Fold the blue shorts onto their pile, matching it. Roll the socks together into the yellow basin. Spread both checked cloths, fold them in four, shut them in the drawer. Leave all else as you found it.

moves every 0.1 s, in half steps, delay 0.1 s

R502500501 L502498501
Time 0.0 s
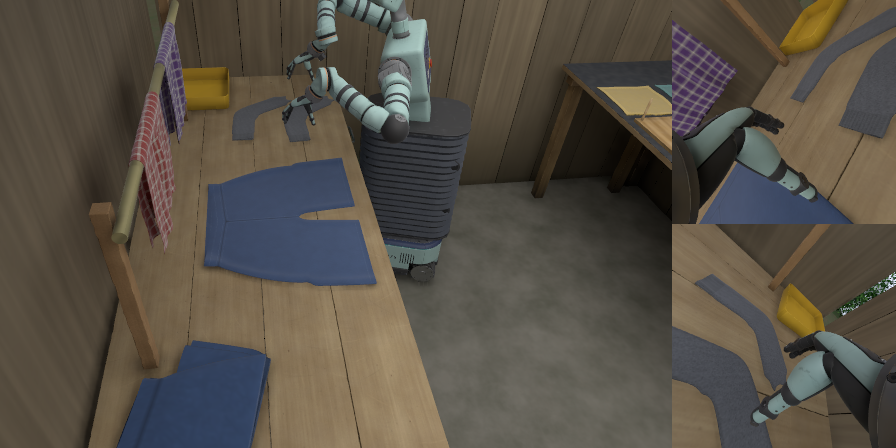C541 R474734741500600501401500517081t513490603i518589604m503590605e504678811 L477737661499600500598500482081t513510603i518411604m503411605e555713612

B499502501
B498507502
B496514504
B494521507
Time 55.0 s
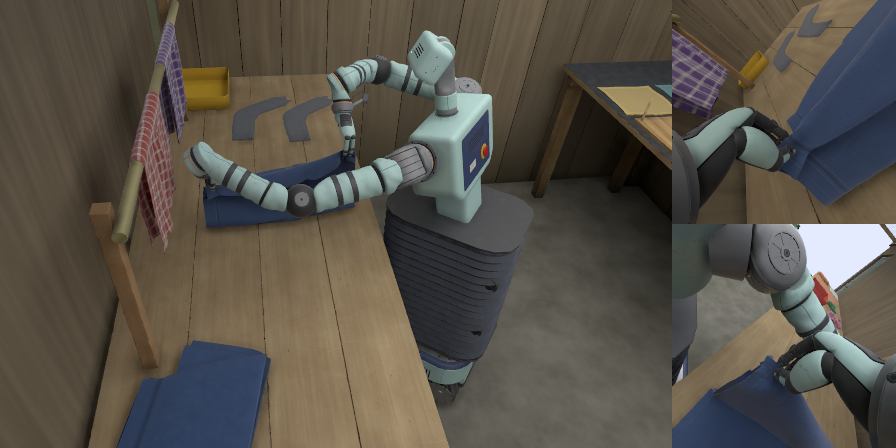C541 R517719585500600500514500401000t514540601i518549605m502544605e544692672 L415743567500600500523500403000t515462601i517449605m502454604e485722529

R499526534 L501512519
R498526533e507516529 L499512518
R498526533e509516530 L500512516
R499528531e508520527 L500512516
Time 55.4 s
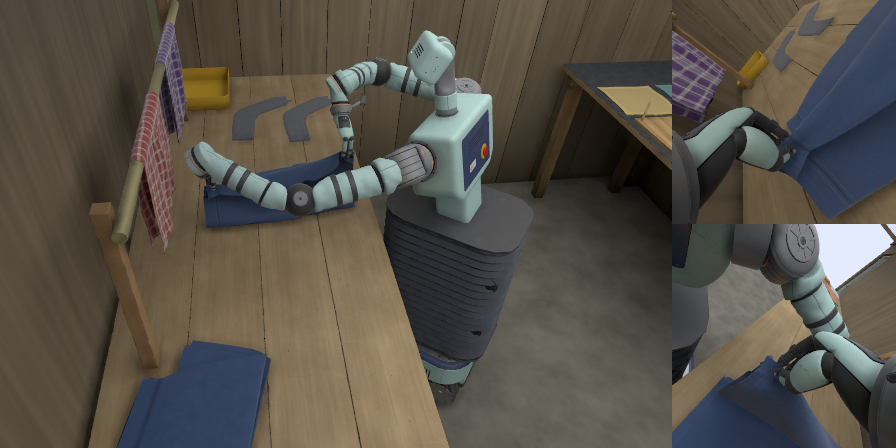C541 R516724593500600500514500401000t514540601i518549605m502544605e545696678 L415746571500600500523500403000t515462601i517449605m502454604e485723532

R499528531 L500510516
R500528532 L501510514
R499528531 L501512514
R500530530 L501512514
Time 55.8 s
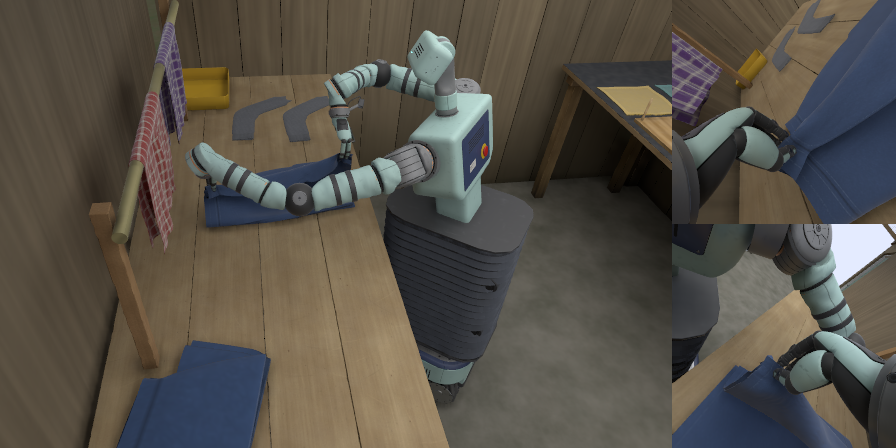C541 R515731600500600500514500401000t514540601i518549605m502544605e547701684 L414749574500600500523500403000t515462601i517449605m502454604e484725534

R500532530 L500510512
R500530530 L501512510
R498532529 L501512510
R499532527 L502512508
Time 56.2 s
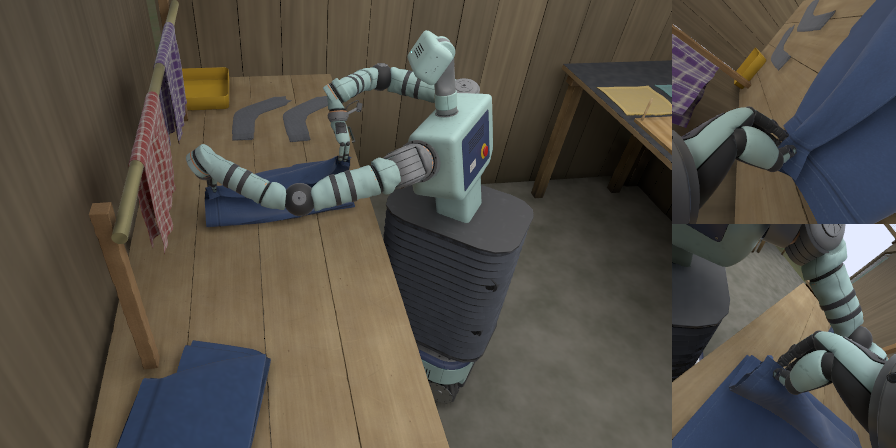C541 R514738606500600500515500401000t514540601i518549605m502544605e549707688 L414752577500600500523500403000t515462601i517449605m502454604e484726535

R499526522 L502510505
R500518516 L503506504
R502510508
hold
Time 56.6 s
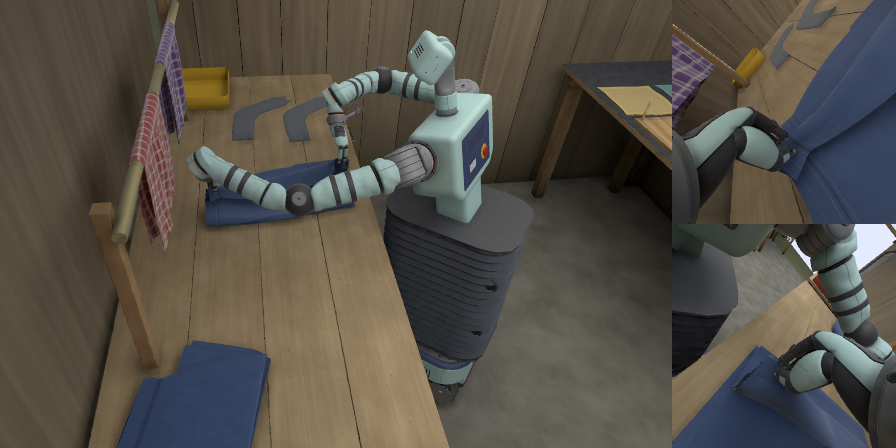C541 R514743610500600500515500401000t514540601i518549605m502544605e551710691 L414754578500600500523500403000t515462601i517449605m502454604e484727536

hold
hold
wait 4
R502506508 L503502504
R500512516 L501506507
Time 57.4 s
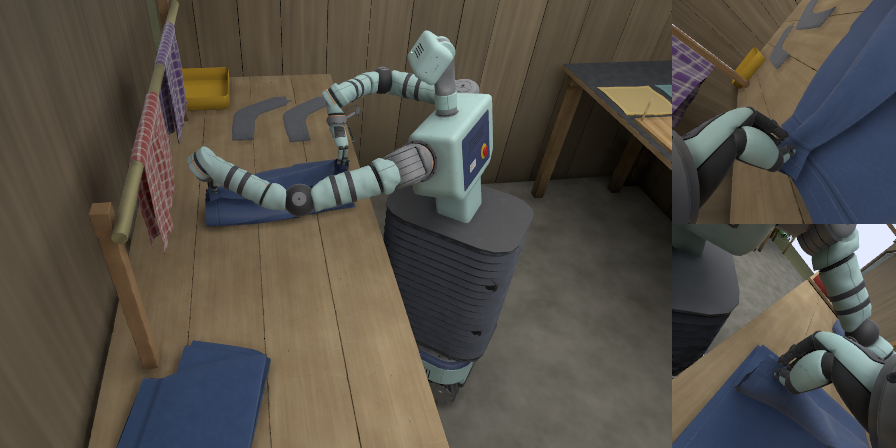C541 R514744611500600500515500401000t514540601i518549605m502544605e551710691 L414754578500600500523500403000t515462601i517449605m502454604e484727536

R500520525 L500510512
R499526531 L501512514
R499528534 L500514516
R499528534 L500514516
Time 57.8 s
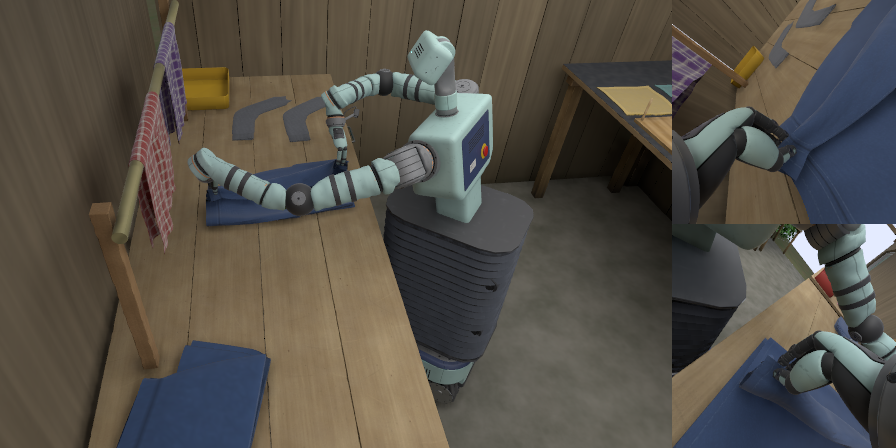C541 R513749617500600500515500401000t514540601i518549605m502544605e554714695 L413757581500600500523500403000t515462601i517449605m502454604e484728538

R499528534 L500514516
R499530534 L500514516
R498530533 L501512514
R498528533 L501512514
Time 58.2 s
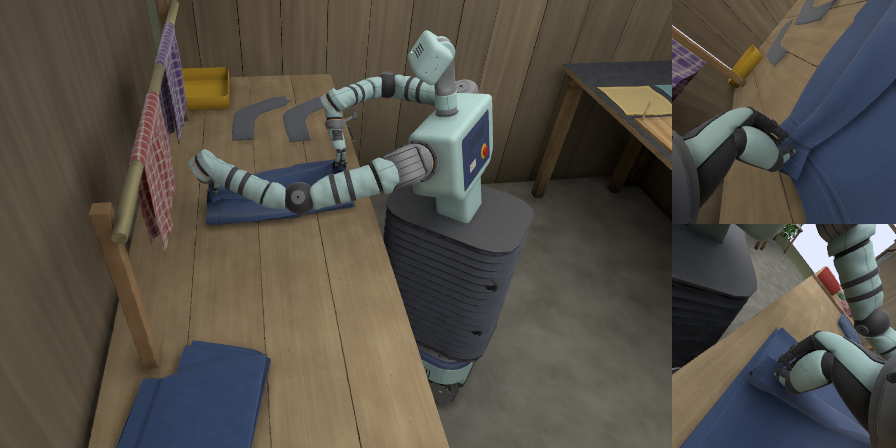C541 R512756625500600500515500401000t514540601i518549605m502544605e557719699 L413761584500600500523500403000t515462601i517449605m502454604e484729541

R499528534 L500514516
R499528534 L500514516
R499528534 L499514513
R499528531 L499514513
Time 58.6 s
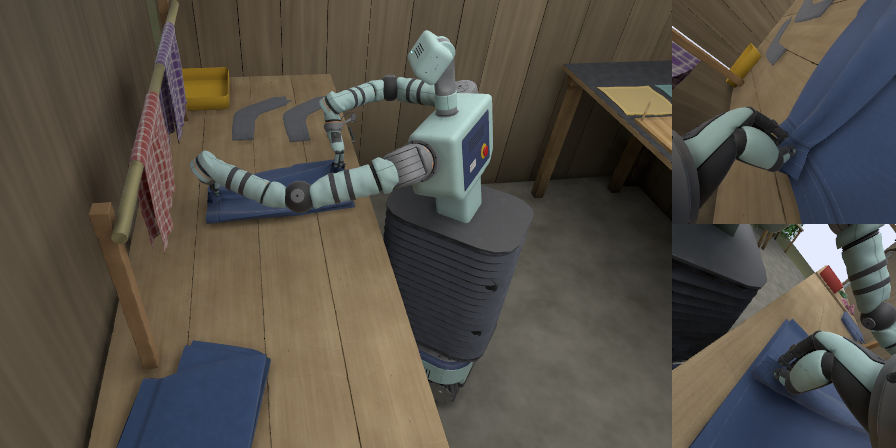C541 R512762632500600500515500401000t514540601i518549605m502544605e560723702 L412764588500600500523500403000t515462601i517449605m502454604e484730544

R499524527 L500510512
R500516521 L500506509
hold
R504502502t503526484m502488493
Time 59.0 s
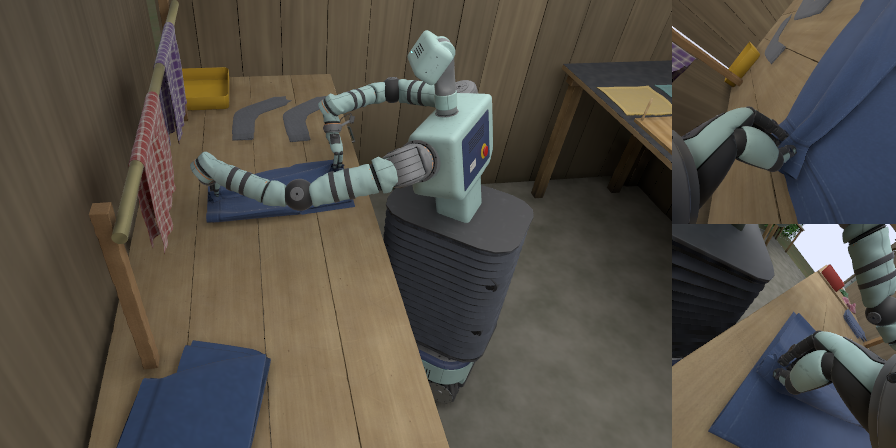C541 R511766636500600500515500401000t514540601i518549605m502545605e562725703 L412766590500600500523500403000t516462601i517449605m502454604e484730546

L503500499
hold
hold
hold
R503500504t502525484 L502498501t502475485i499524489
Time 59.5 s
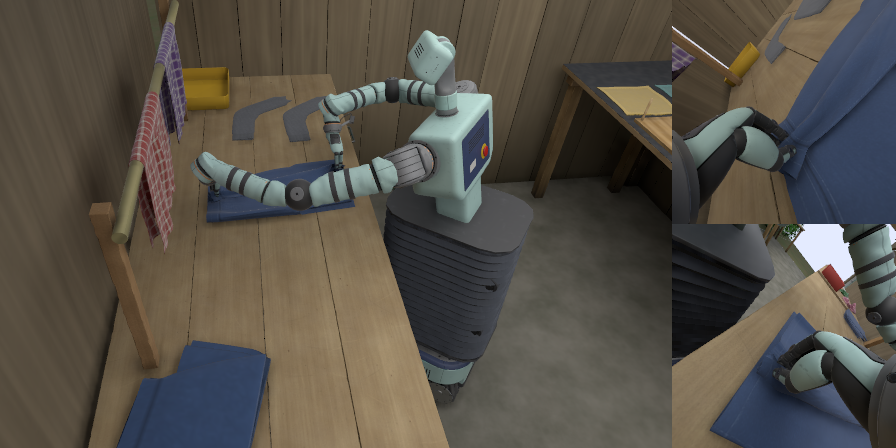C541 R511766636500600500515500401000t515540601i518549606m506546605e562725703 L412766590500600500523500403000t516462601i517449605m502454604e484730546

R502500505t500510496i499488496m498500499 L502498505t500489496i500511497m501499500
R502502508t497476506i500517503m499525503 L502500505t497522506i500484503m501480504
R502502508t497452503i500535500m498537502 L502500505t497544503i500465500m501462502
R502500505t499450499i500539496m499537498 L501498507t497547500i500464497m501466500
